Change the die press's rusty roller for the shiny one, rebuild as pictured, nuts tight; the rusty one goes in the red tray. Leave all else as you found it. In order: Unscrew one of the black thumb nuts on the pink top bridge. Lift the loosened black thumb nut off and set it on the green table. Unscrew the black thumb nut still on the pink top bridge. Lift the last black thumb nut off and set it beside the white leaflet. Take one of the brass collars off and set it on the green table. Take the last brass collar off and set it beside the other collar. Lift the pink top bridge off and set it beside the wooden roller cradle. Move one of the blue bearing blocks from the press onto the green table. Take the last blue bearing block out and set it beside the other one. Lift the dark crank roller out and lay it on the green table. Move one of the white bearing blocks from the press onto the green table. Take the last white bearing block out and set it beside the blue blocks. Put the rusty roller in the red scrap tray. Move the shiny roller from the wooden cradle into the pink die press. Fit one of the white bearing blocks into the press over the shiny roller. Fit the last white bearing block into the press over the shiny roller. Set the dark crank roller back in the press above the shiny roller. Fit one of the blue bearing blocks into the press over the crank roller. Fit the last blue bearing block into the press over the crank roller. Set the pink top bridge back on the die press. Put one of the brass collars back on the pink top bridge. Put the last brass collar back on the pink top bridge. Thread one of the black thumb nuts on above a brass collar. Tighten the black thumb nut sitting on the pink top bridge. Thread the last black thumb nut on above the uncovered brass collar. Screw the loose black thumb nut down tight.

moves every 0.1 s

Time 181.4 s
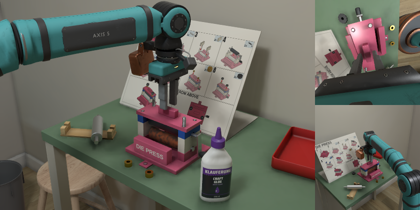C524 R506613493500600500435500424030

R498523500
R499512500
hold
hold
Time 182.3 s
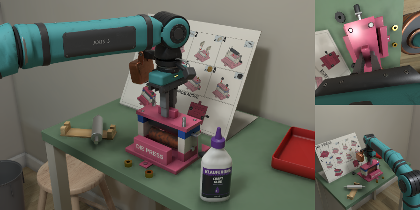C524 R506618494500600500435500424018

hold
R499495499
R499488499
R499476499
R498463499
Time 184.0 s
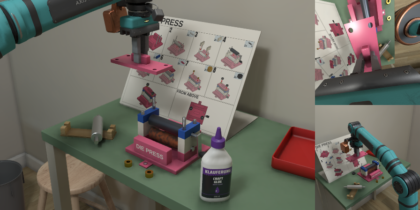C524 R486589519500600500435500424018

R473559533
R476563528
R479566523
R482568520
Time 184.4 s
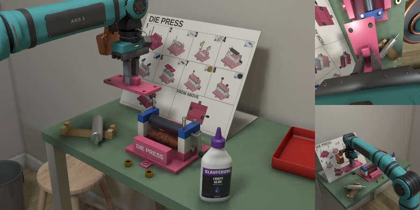C524 R479610528500600500435500424018

R485570516
R489571512
R492567508
R494559505
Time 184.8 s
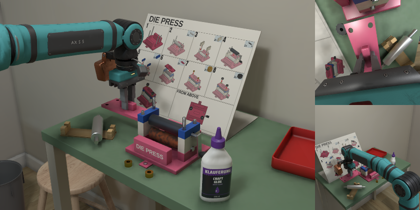C524 R476633532500600500435500424018

R496546502
R497532501
R498519500
hold
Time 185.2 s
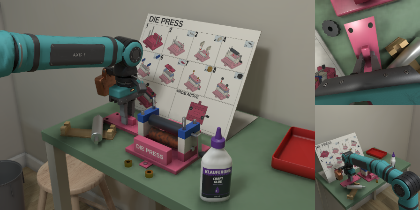C524 R475644533500600500435500424018

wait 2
R499498499
hold
R499499499500500500512
hold
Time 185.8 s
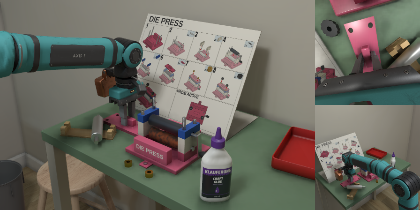C524 R475644533500600500435500424030

hold
hold
R499498500
R499493500
R500485499
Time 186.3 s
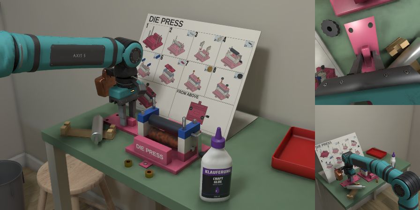C524 R475644533499600500435500424030

R501471497
R503457493
R508449484
R514446475500500499540
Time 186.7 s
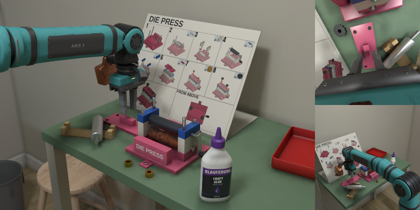C524 R477631530500600500435500424030

R520450465500500499540
R524455458500500500540
R528463452500500500526
R530472450
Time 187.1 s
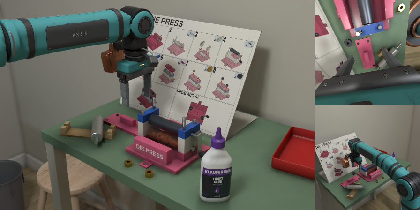C524 R485617518500600501435500424082

R527488454
R522503462
R514519475
R507527486
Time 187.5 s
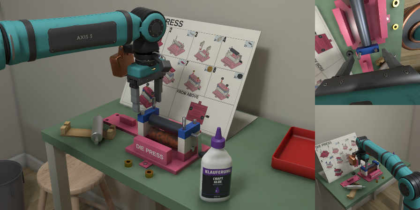C524 R492619506500600501435500424082

R502527494
R500520498
R499511499
hold
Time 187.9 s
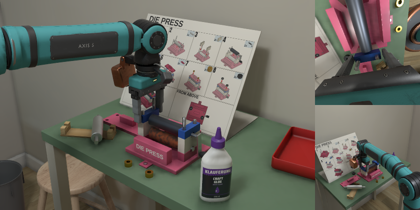C524 R493625505500600500435500424082

hold
hold
hold
R498499500500500500478
hold
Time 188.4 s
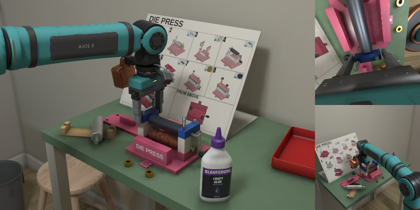C524 R493626505500600500435500424070

hold
hold
R499495499
R499489499
R499479499
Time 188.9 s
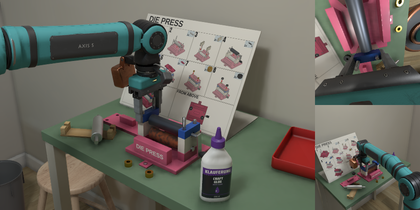C524 R493625505500600500435500424068

R499468500
R499458500
R499453499
R505450497
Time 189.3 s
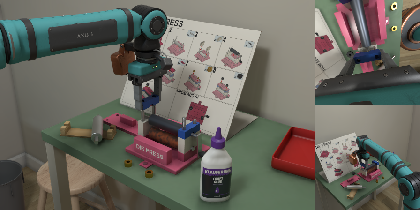C524 R493614506500600500435500424068

R515448492
R530454487
R544465481
R554480477
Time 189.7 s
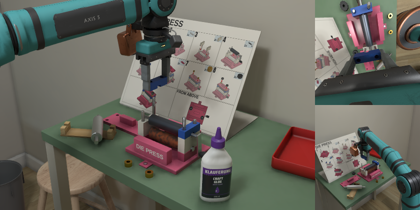C524 R500599502500600501435500424068

R561494474
R562507473
R561517474
R558525475
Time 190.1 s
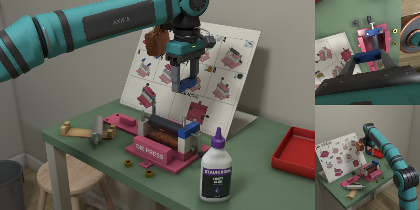C524 R520600495499600501435500424068

R556531476
R552538477
R548543479
R543548481
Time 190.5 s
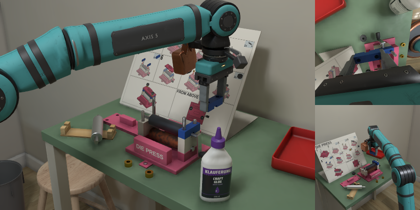C524 R538611488499600500435500424068

R538553484
R531557486
R524561489
R517559492
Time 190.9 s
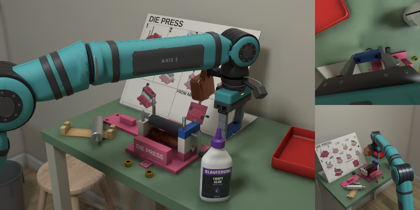C524 R549629483499600500435500424068

R510552495
R505541497
R501528499
R499517499
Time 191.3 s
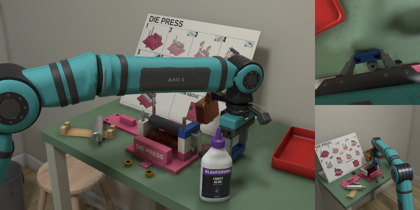C524 R552644482500600500435500424068

hold
hold
hold
R499499500500500500513
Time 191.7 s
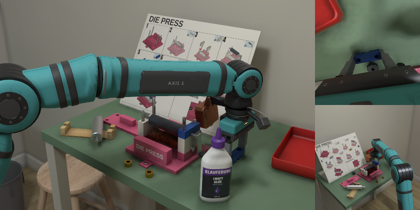C524 R552646482500600500435500424068

hold
hold
hold
R499497499
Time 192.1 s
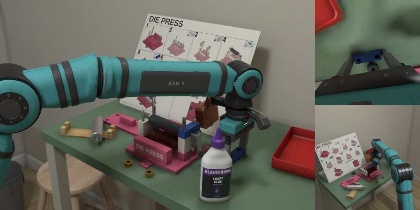C524 R552647482500600500435500424081

R499491499
R499482499
R497466500
R494451500
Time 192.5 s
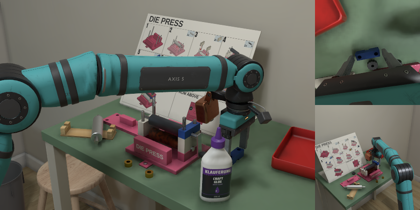C524 R552641482500600500435500424081

R488439500
R481433499
R473432499
R465434499
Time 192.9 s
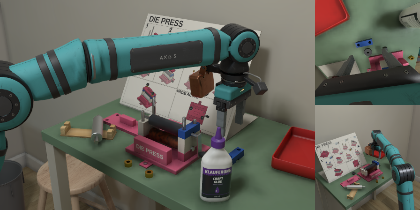C524 R546621482500600500435500424081

R456439500
R449448500
R446466499
R447487499
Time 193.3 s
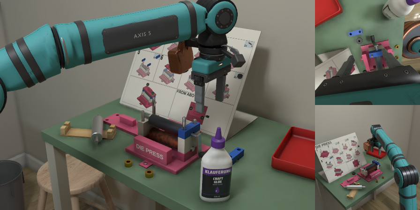C524 R531606482500600500435500424081

R456515499
R466538500
R479549499
R488549499
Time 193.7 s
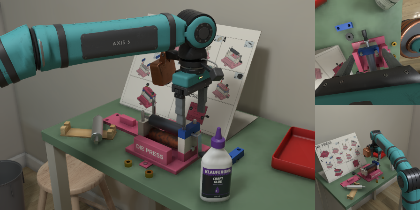C524 R521617482500600500435500424081

R495538499
R497526500
R498513500
hold
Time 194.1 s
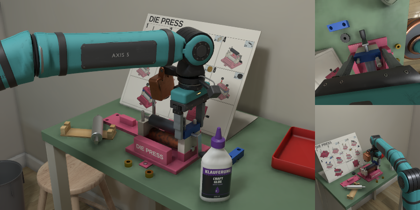C524 R520625482500600500435500424081

hold
hold
hold
R499499499500500500479
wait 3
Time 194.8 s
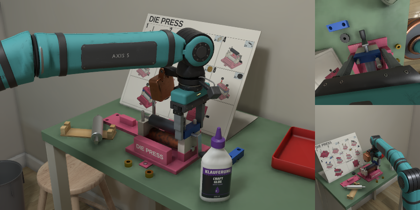C524 R520626482500600500435500424070

hold
hold
R498495500
R498489500
R498479500
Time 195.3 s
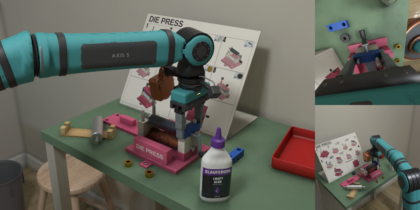C524 R520625482500600500435500424068

R499467499
R500460499
R500458499
R506461499
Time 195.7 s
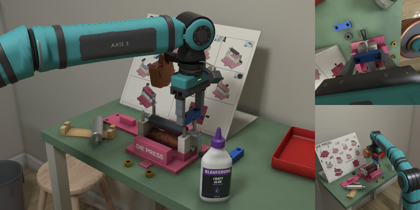C524 R520614481500600500435500424068

R518464497
R534471494
R549479492
R558492490
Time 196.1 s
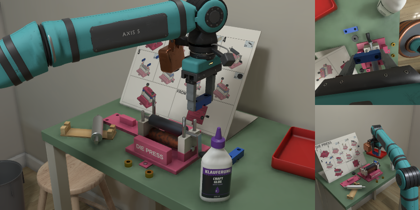C524 R529604480499600500435500424068

R562507490
R558523490
R551538492
R541549494
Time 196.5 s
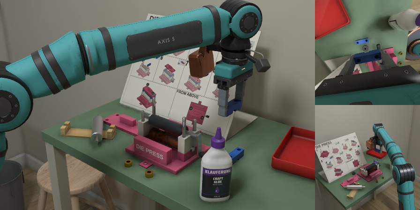C524 R548610478499600500435500424068

R531558495
R522563496
R514565497500500499500
R508561498
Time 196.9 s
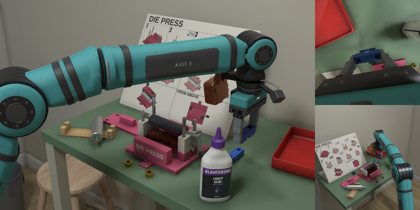C524 R557629477499600500435500424068

R504553499
R502540499
R500528499
R499517499
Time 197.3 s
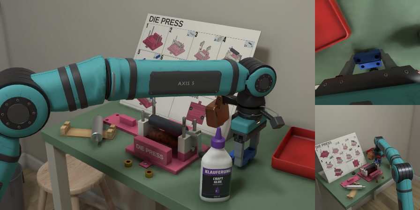C524 R558644476500600500435500424068

hold
hold
hold
hold
R499499500500500500513
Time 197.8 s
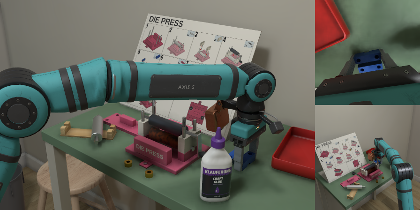C524 R558647476500600500435500424068

hold
hold
hold
R498494499
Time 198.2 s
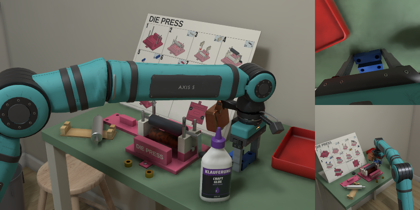C524 R558647476500600500435500424081

R498488499
R497477500
R494464501
R487452504
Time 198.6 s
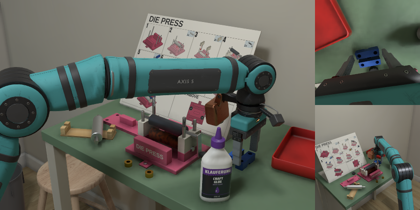C524 R558640477500600500435500424081

R477444506
R467442509
R460443511
R456446513500500500465
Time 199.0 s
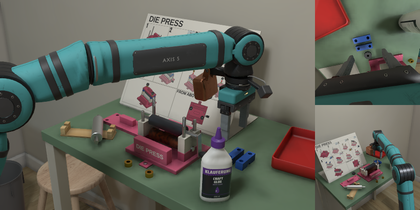C524 R548622479500600500435500424081

R453450514
R449454515
R446457516
R443465516
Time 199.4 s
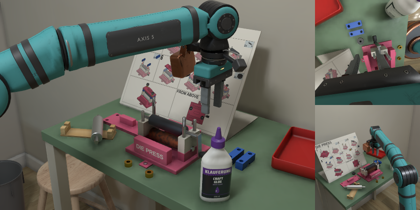C524 R532608484500600500435500424046

R440474517
R442492517
R447511515
R459531512
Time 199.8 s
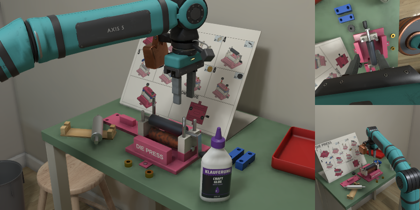C524 R515606489500600500435500424046

R471548508
R483553504
R491551502
R495539500
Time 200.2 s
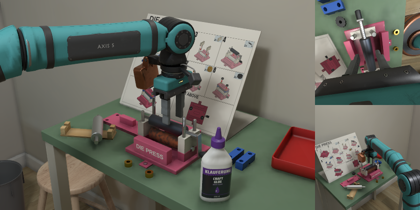C524 R509623491500600500435500424046

R497527499
R498516499
hold
hold
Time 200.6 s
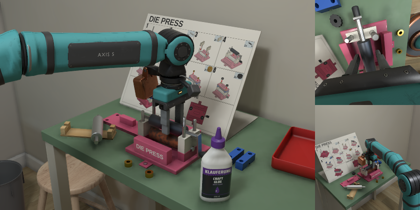C524 R509628491500600500435500424046

R499500500
hold
hold
R498499499500500500478
R498498499
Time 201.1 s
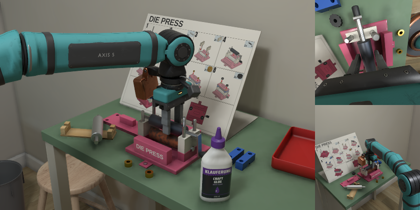C524 R509629491500600500435500424032

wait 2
R499495500
R499488500
R499477500
R498464499
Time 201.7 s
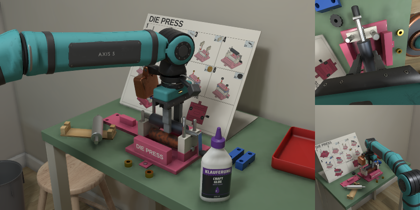C524 R509627491499600500435499424033

R498454499
R498447499
R496442500500506499500
R490437500500514499500
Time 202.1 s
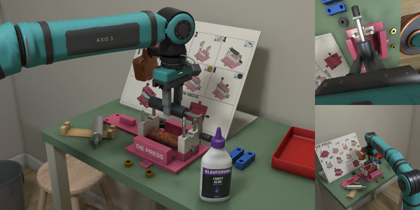C524 R509613491499600500434500425033

R478440500500523499500
R463449499500529500500
R450468499500534500500
R440489499500536500500
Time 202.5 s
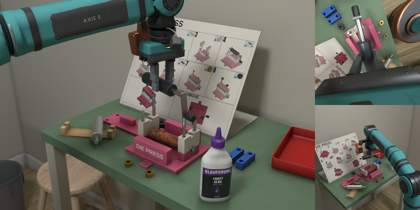C524 R500597491500600500415500447033

R437510499500538500500
R439526499501538500500
R444539499501538500500
R450547500501538500500
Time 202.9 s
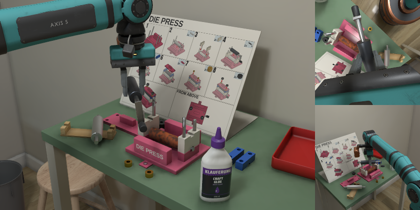C524 R481603491500600500401500486033

R457553500500538500500
R465558499500539500500
R473561499500535500500
R482562499500528500500
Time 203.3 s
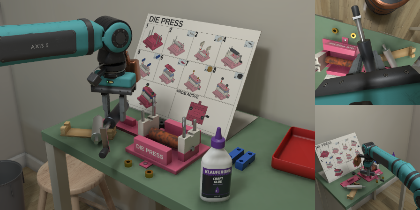C524 R469622491500600500404500528033

R489557499500518500500
R494550499
R497539499
R498527499
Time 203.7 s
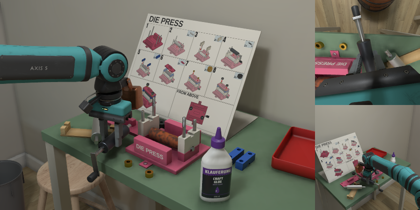C524 R467641491500600500410500543033

R499515499
hold
R499500500
hold
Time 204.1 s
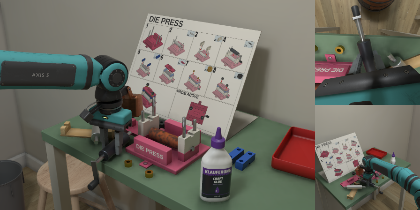C524 R467645490500600500410500543033

hold
hold
R499498499500500499513
hold
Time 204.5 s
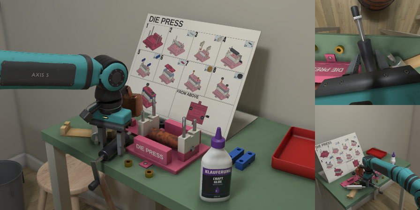C524 R467645491500600500410500543046

hold
hold
R499499500
R499493499
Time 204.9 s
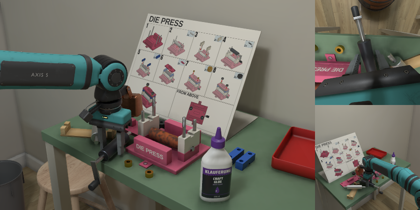C524 R467645491500600500410500543046

R499484499
R499467499500498500500
R501451499500495500500
R506438499500487500500
